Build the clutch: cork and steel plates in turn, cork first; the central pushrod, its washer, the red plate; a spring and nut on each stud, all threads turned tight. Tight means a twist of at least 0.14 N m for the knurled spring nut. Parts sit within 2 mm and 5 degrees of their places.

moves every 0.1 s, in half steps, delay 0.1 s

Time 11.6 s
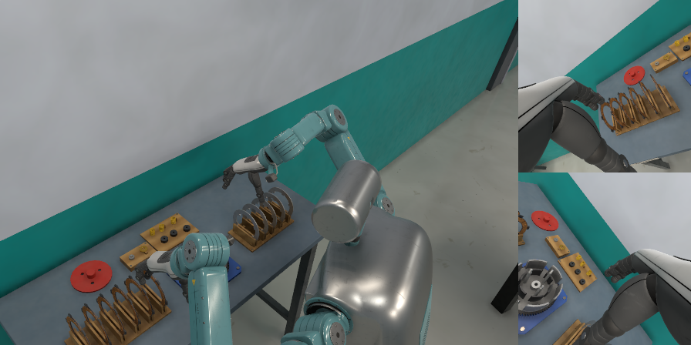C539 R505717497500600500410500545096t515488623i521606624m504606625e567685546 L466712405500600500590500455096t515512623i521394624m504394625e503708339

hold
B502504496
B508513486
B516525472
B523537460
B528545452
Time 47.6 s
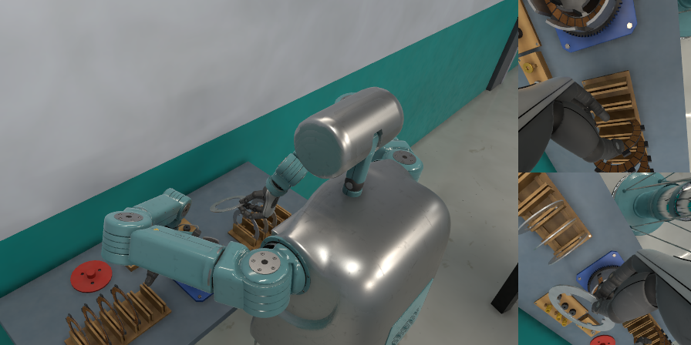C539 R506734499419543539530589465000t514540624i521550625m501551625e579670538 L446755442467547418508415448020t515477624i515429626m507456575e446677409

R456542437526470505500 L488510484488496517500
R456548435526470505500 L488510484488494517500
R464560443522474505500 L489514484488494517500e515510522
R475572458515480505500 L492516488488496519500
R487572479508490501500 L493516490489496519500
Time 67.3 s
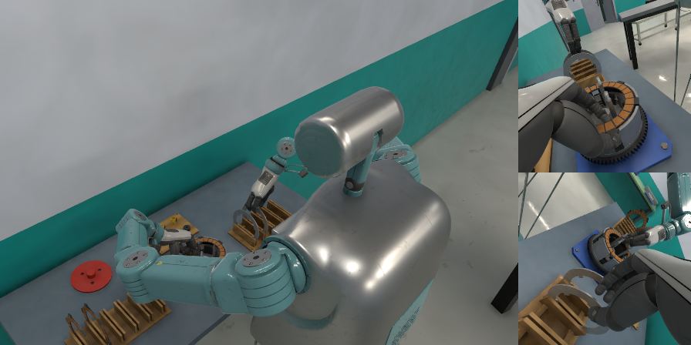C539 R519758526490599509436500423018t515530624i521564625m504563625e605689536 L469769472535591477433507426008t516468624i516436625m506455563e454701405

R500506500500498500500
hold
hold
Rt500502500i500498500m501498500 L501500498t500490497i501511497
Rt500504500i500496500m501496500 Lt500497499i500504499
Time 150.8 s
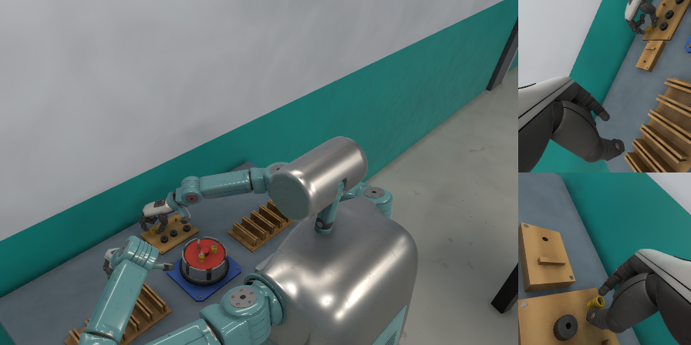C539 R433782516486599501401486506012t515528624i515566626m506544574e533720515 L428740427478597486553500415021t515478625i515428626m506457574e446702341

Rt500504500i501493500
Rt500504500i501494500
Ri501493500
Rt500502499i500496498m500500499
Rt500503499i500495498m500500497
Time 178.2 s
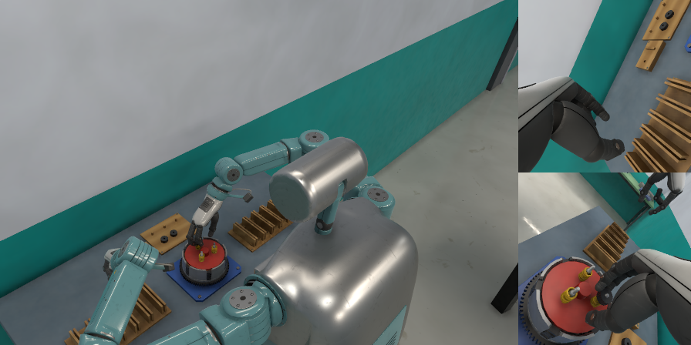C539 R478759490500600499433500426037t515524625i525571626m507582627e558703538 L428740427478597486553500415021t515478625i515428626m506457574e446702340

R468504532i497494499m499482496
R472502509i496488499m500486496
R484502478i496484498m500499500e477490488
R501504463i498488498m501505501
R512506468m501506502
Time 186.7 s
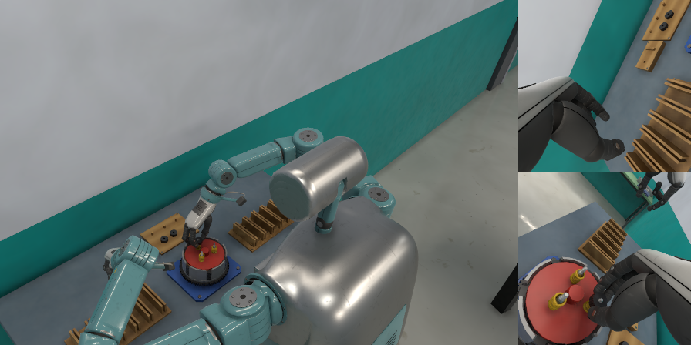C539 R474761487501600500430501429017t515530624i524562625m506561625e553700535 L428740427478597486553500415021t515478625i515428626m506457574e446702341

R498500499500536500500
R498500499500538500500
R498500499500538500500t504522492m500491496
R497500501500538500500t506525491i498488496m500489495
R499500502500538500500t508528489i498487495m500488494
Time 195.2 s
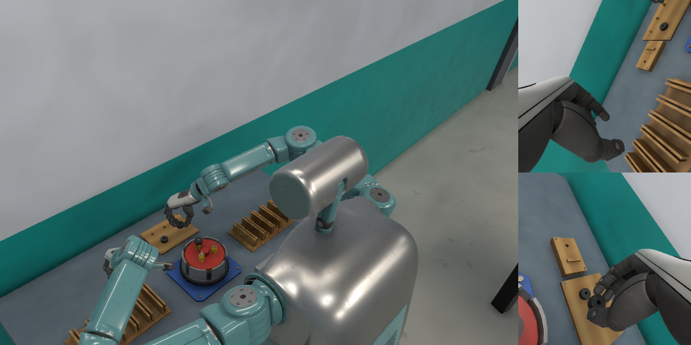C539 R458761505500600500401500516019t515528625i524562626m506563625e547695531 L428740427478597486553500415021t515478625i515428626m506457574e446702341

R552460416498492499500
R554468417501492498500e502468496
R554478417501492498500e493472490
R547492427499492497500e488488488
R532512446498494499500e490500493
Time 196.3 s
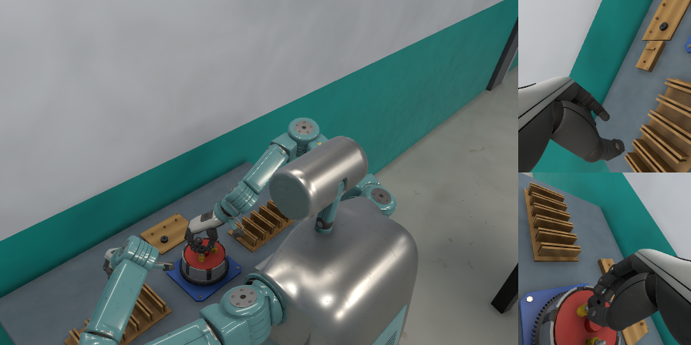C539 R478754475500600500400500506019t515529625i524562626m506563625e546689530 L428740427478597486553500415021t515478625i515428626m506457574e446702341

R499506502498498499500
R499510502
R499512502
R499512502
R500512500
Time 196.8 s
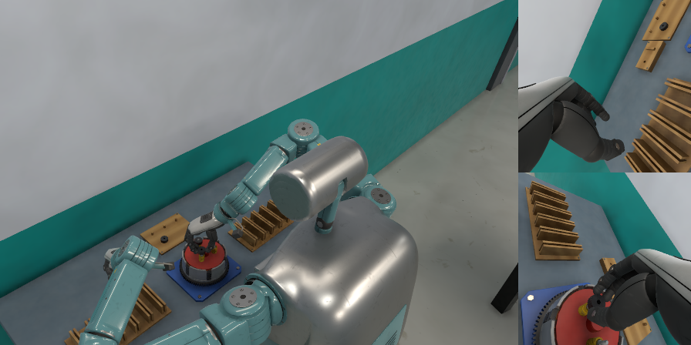C539 R477756475501600499400501505019t515529625i524562626m506563625e547690530 L428740427478597486553500415021t515478625i515428626m506457574e446702341

R500510500
R500506500
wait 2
Rt501504499i499497499
Rt500501500i500499500m500499500
Rt500499500i500501500m500501500
Rt500499500i500502500m500502500
Rt500498500i500502500m500503500
Rt500497500i500503500m500503500
Rt500496500i500506500m500505500
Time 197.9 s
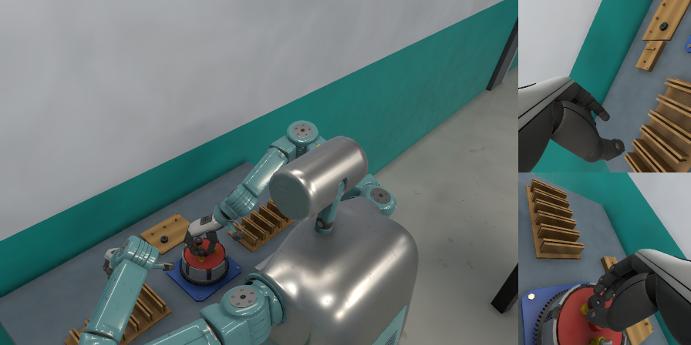C539 R477758475501600499400501505022t515527625i524564626m506564625e546691530 L428740427478597486553500415021t515478625i515428626m506457574e446702341

Rt500498500
hold
hold
R500502500
R500506500
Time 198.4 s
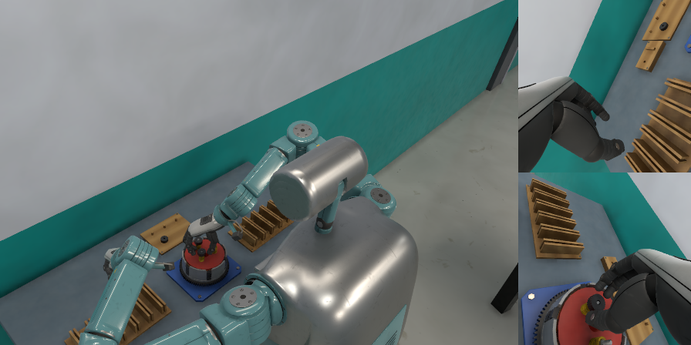C539 R477758475501600499400501505030t515524625i524569626m506569625e546691530 L428740427478597486553500415021t515478625i515428626m506457574e446702341

R501510498502500501500
R501506487
R504502476
R515500471
R525500478
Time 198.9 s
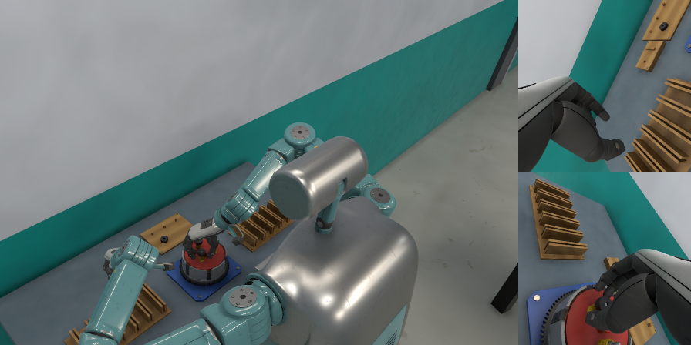C539 R478760472500600500400500505030t515524625i524569626m506569625e545693529 L428740427478597486553500415021t515478625i515428626m506457574e446702341

R528500501
R524500524
R518502538m500493499e532492523
R510504546m498487498
R507504544m498481496
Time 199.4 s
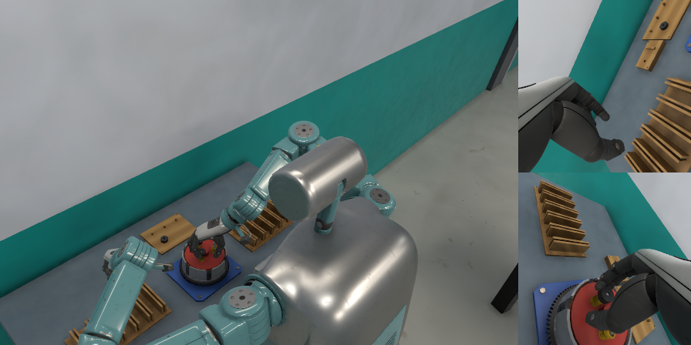C539 R482759474499600499400499504039t515524625i526573626m508583628e548692532 L428740427478597486553500415021t515478625i515428626m506457574e446702340

R500504544501504498500i497493499m498480495
R485504520i495486498m499487496
R470502489i496484497m500501500
R474500460i498488498m501506502
R490500448m501507502
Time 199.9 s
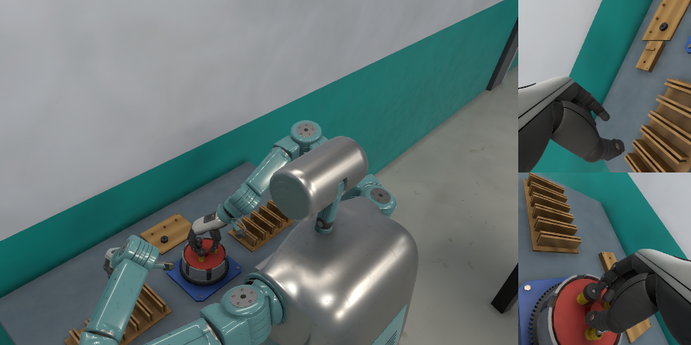C539 R478760478500600500400500506027t515524625i523568625m506563623e549692533 L428740427478597486553500415021t515478625i515428626m506457574e446702341

R511500455e476496481
R525500474i501503501
R527500503i501506501
R524502524
R518502538
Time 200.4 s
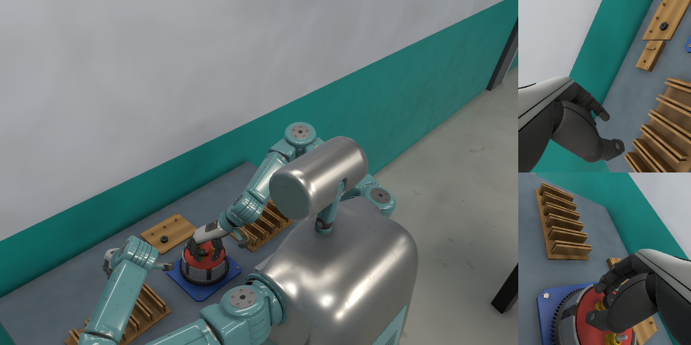C539 R482759471499600499400499505033t515524625i523567625m508577627e545692529 L428740427478597486553500415021t515478625i515428626m506457574e446702341

R510504548m498488498
R505504548m497482496
R500504546m498480495
R485504520i496487499m499486496
R471502487i498486498m500500501e471496481
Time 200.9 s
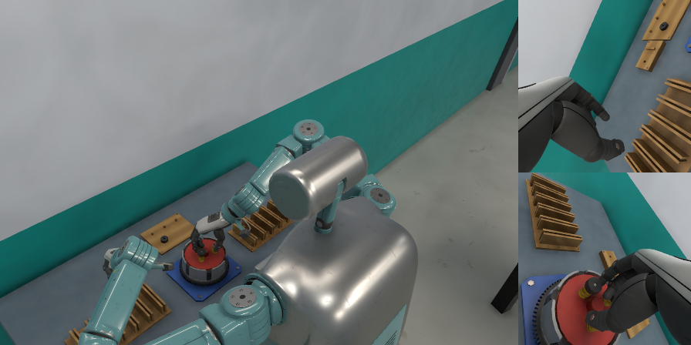C539 R482759480500600500400500505032t515524625i524576626m506565624e552692534 L428740427478597486553500415021t515478625i515428626m506457574e446702341

R474500460i499490498m500505502
R489500449i500493499m501507502
R512500457
R526500474i501503501
R528500501i501505501
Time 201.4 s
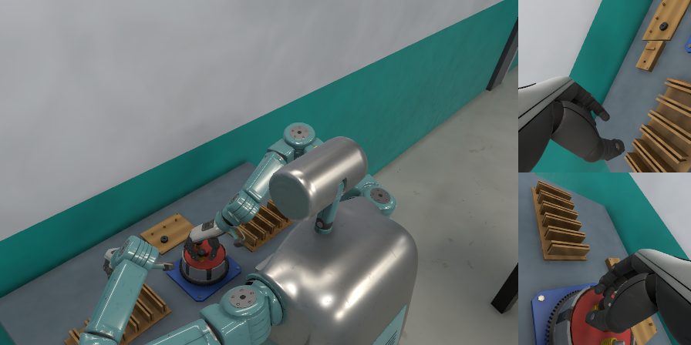C539 R480760471500600500400500505028t515524625i523563625m507571626e544692529 L428740427478597486553500415021t515478625i515428626m506457574e446702341

R524500524i501505501
R516502538i500503500m499493498
R510504548m497487497e531492520
R505504548m496481496
R500504546m497479495
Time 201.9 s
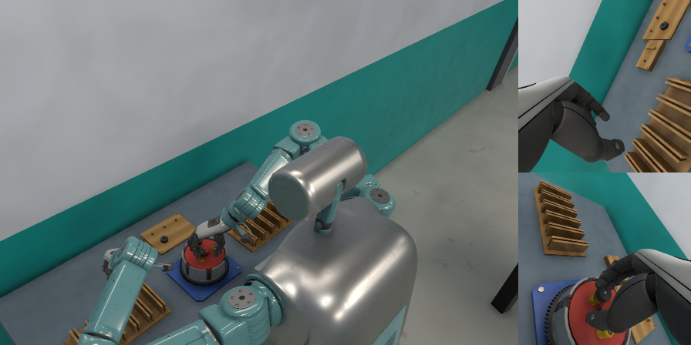C539 R482759476499600499400499504040t515524625i527578626m507580627e549692532 L428740427478597486553500415021t515478625i515428626m506457574e446702340

R485504520i496487499m499486496
R469502491i497485498m500501500
R473500462i498488498m501506502
R491500450
R512500457
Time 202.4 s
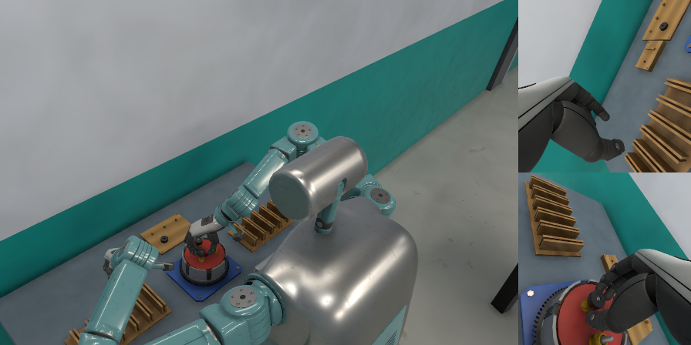C539 R478760475500600500400500505027t515524625i523565624m506567624e547692531 L428740427478597486553500415021t515478625i515428626m506457574e446702341

R525500474i501503501e492494492
R528500501i501505501
R524500524i501505501
R518502538
R510504548m498487497
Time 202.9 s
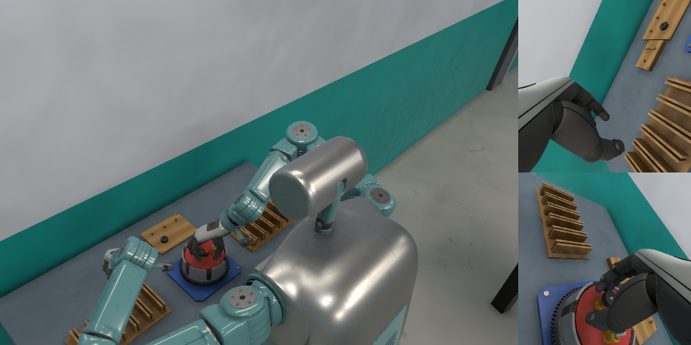C539 R482759472499600499400499504036t515524625i523568625m509582627e546692530 L428740427478597486553500415021t515478625i515428626m506457574e446702340

R506504546m498481496
R500504546m499480495
R484504521i496487499m499486496
R470502489i497485498m500500501
R474500460i499489498m500505502
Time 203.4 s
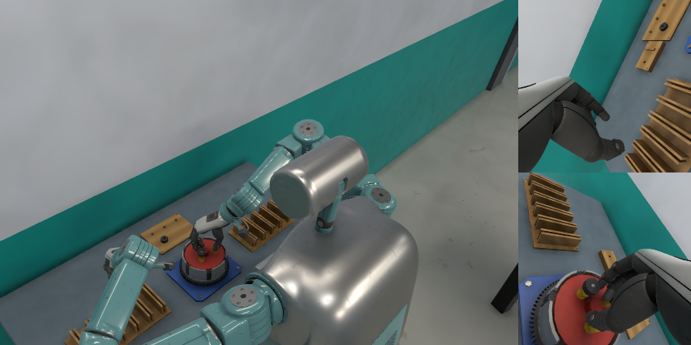C539 R480760480500600500400500506028t515524625i523572626m506562623e551692534 L428740427478597486553500415021t515478625i515428626m506457574e446702341

R491500450m501507502e464496473
R512500457
R525500474i501503501
R528500501i501505501
R524500526i501505501
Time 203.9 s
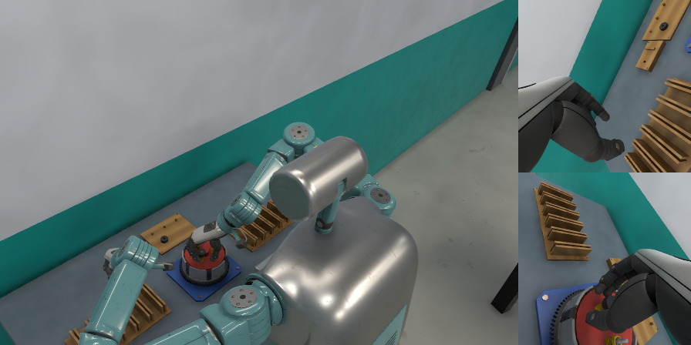C539 R481759470500600500400500505030t515524625i523565625m507573626e544692529 L428740427478597486553500415021t515478625i515428626m506457574e446702341

R517502540m499494499
R510504548m497488498
R506504546m497482496
R500504546m498480495
R484504521i495487499m499486496e495496496
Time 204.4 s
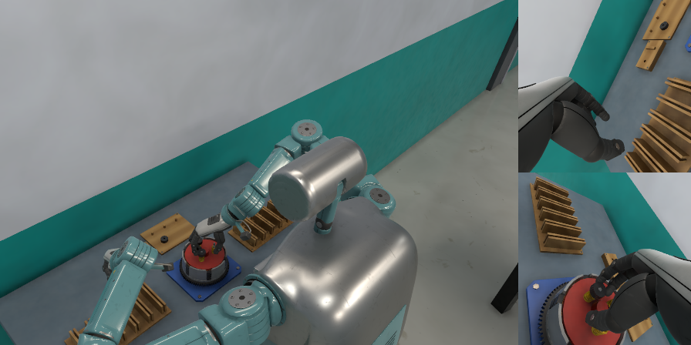C539 R482759478499600500400499505036t515524625i527581626m506570625e551692533 L428740427478597486553500415021t515478625i515428626m506457574e446702340

R471504492i496485498m500500501e473494482
R474504475i498488498m501505502
R486504472m501507502
R496504483
Ri500499499
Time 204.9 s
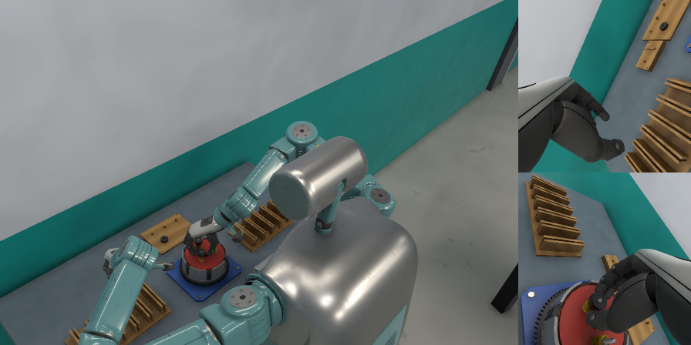C539 R477760475500600500400500505027t515524625i523564624m507568625e546692530 L428740427478597486553500415021t515478625i515428626m506457574e446702341

Ri500501500
Ri500502500
R501498498i501504501
R501496487i501504501
R503494477i501504501
R514496473
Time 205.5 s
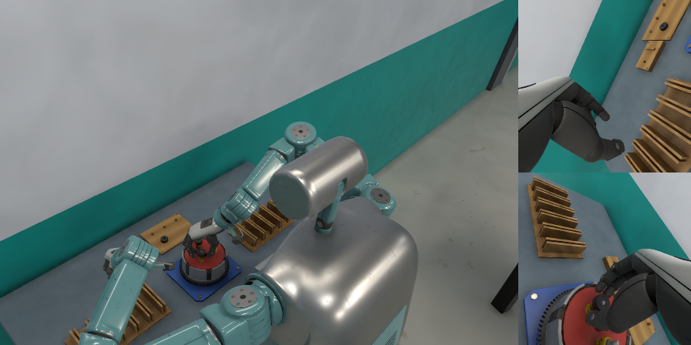C539 R478760473500600500400500505029t515524625i524568625m507569625e545692530 L428740427478597486553500415021t515478625i515428626m506457574e446702341

R526498481
R528500501
R524500524
R518502538m499493498
R510504546m497487497
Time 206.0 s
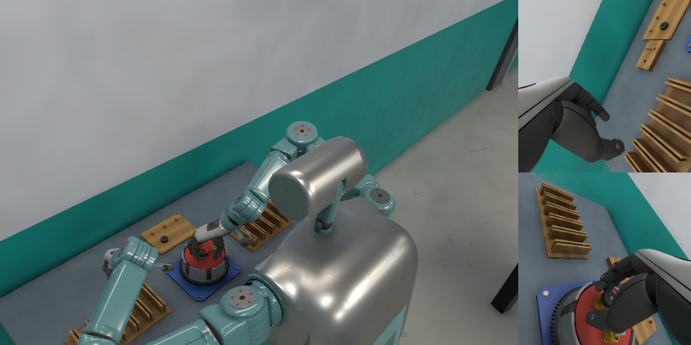C539 R482759472499600499400499504037t515524625i524569625m509582628e546692531 L428740427478597486553500415021t515478625i515428626m506457574e446702341

R506504546m497481496
R500504544i497492499m498480495e519490511
R485504520i496485499
R470502489i497484498m500501501
R474500460i498489498m501506502
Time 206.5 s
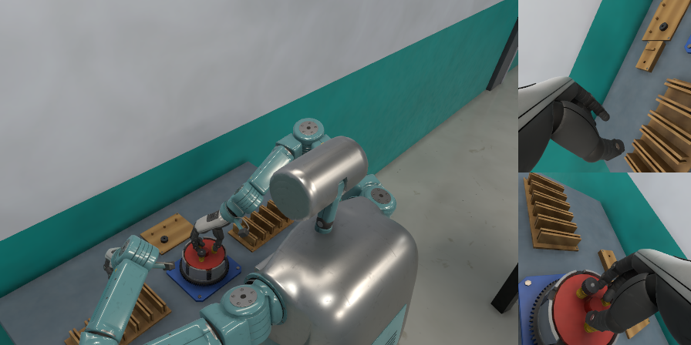C539 R480759480500600500400500506028t515524625i524571626m505562623e551691534 L428740427478597486553500415021t515478625i515428626m506457574e446702341

R490500448
R511500455m501504501
R525500474i501503501
R528500501i501505501
R524500524i501506501m500497499
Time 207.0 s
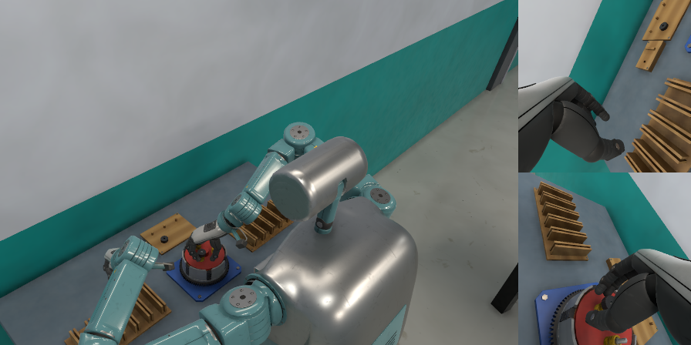C539 R480759470500600500400500505029t515524625i522564624m507572626e544692529 L428740427478597486553500415021t515478625i515428626m506457574e446702341

R516502538m499492498e532492523
R510504546m497487497
R508504547m497481496
R501504546i498493499m498480495
R485504520i496485498m500487496
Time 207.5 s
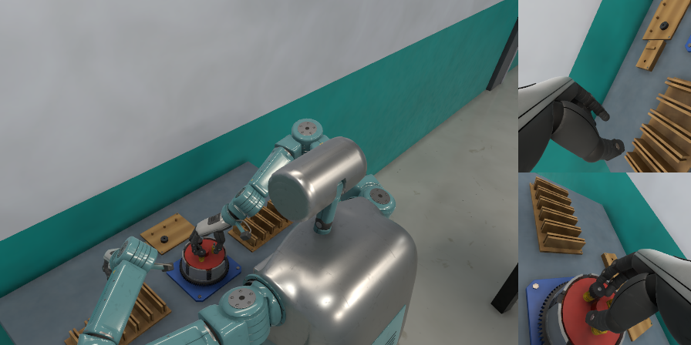C539 R482759478499600500400499505036t515524625i526582626m506569625e551691533 L428740427478597486553500415021t515478625i515428626m506457574e446702340

R468502488i498484498m500501500
R472500459i498489498m501506502
R490500448i499493499
R512500457i500496499e475496478
R525500474i501503501
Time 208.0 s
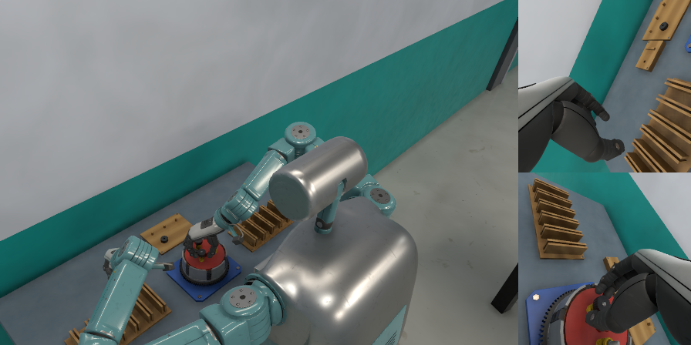C539 R478759472500600500400500506027t515524625i522563624m507569625e545692529 L428740427478597486553500415021t515478625i515428626m506457574e446702341

R528500501i501506501
R524502524
R517502540m499493499
R510502548m497487498
R505504548m497481496
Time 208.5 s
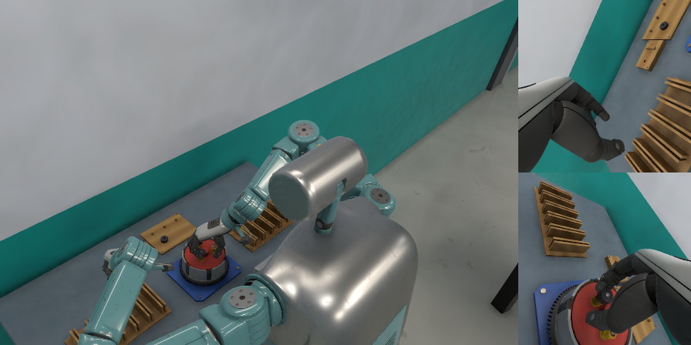C539 R482759473499600499400499504037t515524625i524569625m509583628e548691531 L428740427478597486553500415021t515478625i515428626m506457574e446702340

R500504546m497479495
R485504520i496486499m499486496
R470502489i498485498m500501500e471498481
R473500462i499489499m501506502e460496472
R491500450i499493499m501507502
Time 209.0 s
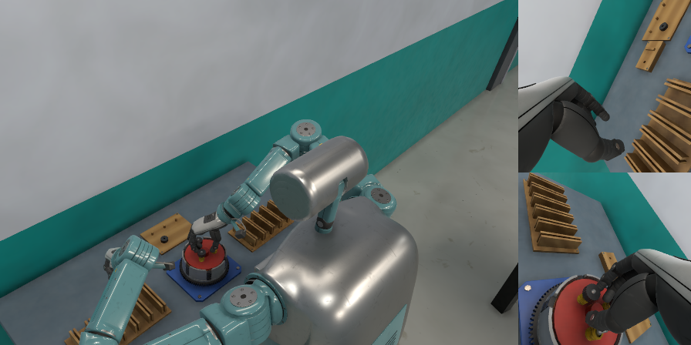C539 R479760479500600500400500506027t515524625i523570626m505562623e549691532 L428740427478597486553500415021t515478625i515428626m506457574e446702341

R512500457i500496499
R525500474i501503500
R526500500i501505501
R524500524i501506501
R518502538m499493498
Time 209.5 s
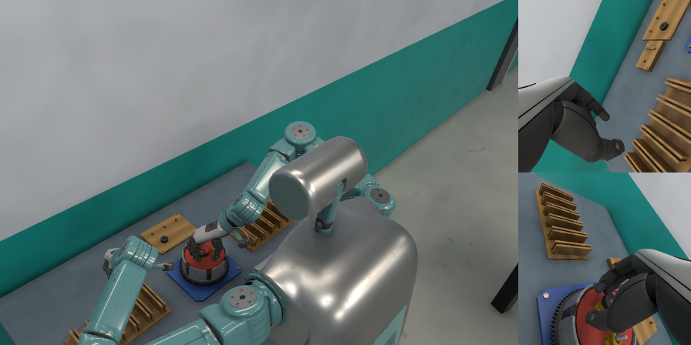C539 R482759471499600499400499505033t515524625i524567625m508577627e545692529 L428740427478597486553500415021t515478625i515428626m506457574e446702341

R510504548m498487497
R506504546m497481496e526494516
R500504544i497493499m498480495e519490511
R485504520i495486499m499487496
R469502491i496484498m500501500
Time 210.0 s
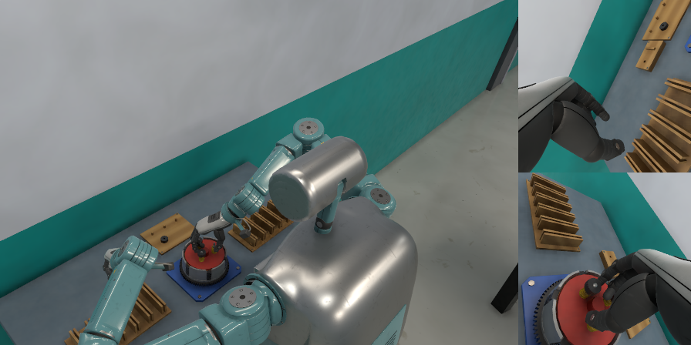C539 R482759480500600500400500505032t515524625i525577626m506564623e551691534 L428740427478597486553500415021t515478625i515428626m506457574e446702341

R473500462i498488498m501506502
R490500448
R513500455
R526498474i501503501
R527500503i501506501
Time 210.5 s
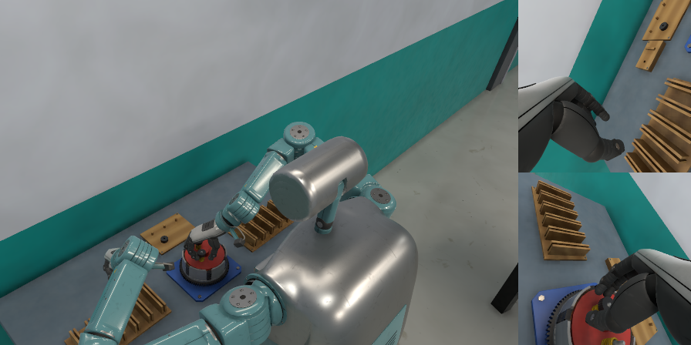C539 R480759471500600500400500506028t515524625i522563624m507571625e544692529 L428740427478597486553500415021t515478625i515428626m506457574e446702341

R524502526
R518502538m499493499e532494523
R510504548i501501500m497487497e531490520
R505504548m497481496
R501504546m498479495
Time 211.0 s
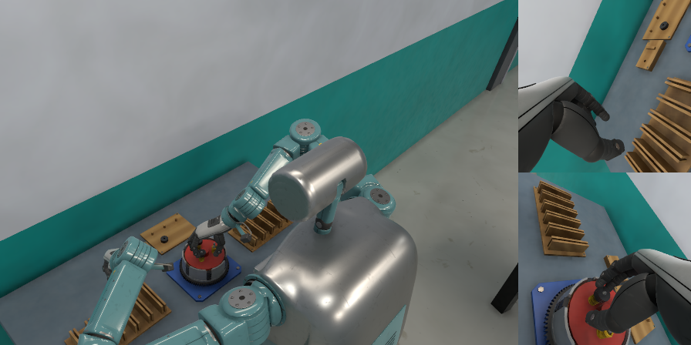C539 R482759475499600499400499504039t515524625i527577626m506580627e549691532 L428740427478597486553500415021t515478625i515428626m506457574e446702340

R483504528i496488499m500483496
R469504495i495484498m500499500
R473504473i497488498m501506502
R487506470
R498504484
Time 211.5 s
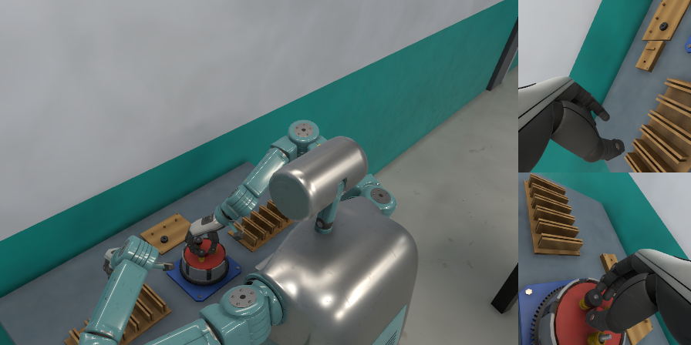C539 R478760476500600500400500505027t515524625i523566625m506566625e548691531 L428740427478597486553500415021t515478625i515428626m506457574e446702341

Ri500499500
Ri500501500m500501500
Ri501502500
Rt500505500i501502501m500497500
Rt500507500i501503501m500495500
hold
Rt500506499m500495500
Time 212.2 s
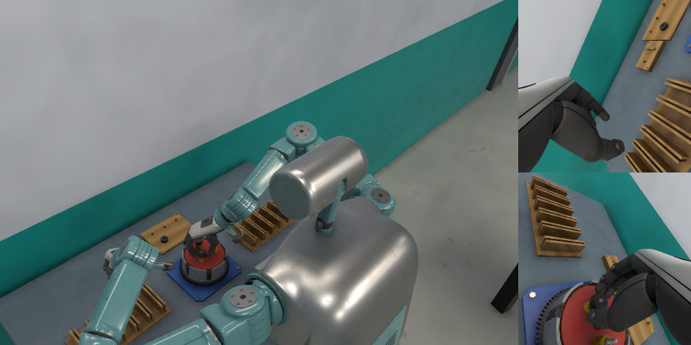C539 R478760475500600500400500505024t515527625i523567625m507567625e546692530 L428740427478597486553500415021t515478625i515428626m506457574e446702341

Rt500501499m500495500
Rt500504499i500499500m500499500
Rt501513497i500494499m499495498
Rt502523493i499490498m499492496
R498500499500504500500t502521493i499492498
R497500501500516500500t502522493i499493498m500491496
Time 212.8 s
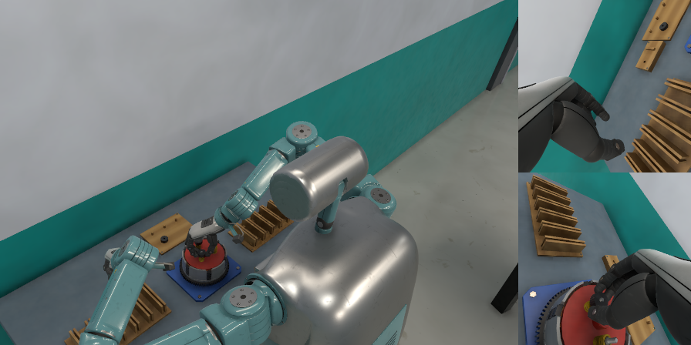C539 R478760475500600500400500506017t515532625i523564625m506563625e546692530 L428740427478597486553500415021t515478625i515428626m506457574e446702341

R497498501500530500500t502523491i499492497m500490495
R497498501502536501500t502525490i499491497m500489495e478496481
R497498501502538501500
R497498501500540500500t505525490
R497498503500540500500m499488495
